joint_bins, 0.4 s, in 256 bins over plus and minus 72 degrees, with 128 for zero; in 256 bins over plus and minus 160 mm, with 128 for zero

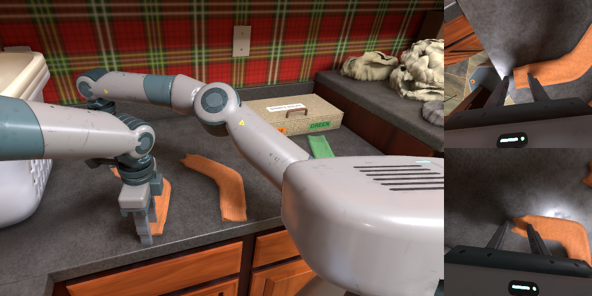R joints 113 -2 -124 39 -49 90 -75, 764 -41 13, -3 -1 -100, -95 -30 3, 51. L joints 138 11 -123 111 131 -59 126, 485 5 13, 3 -2 -100, 77 -63 3, 52. Torso joints 510. Base. Camera 65 163 524, 61 -56 -55, -66 -75 2

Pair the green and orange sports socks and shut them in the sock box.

132 132 129 138 128 125 132 13 127 126 129 123 130 124 126 13 128 128 128 128
